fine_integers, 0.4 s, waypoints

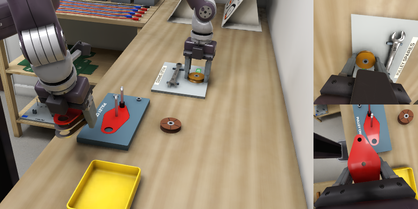R 374 -165 100, -5 40 -92, 100 10 -1, 68. L 551 300 23, -1 0 -100, -100 0 1, 55. Base. Camera 725 -704 517, -25 82 -52, 95 32 4
37360,-16473,9958,-18852,-20727,-3815,6757,55060,30008,2282,22189,-22098,-140,5452,0,0,0

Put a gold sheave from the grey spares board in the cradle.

37361,-16470,10063,-18800,-20827,-3881,5761,55064,30038,2771,22156,-22076,-144,4454,-24,32,1
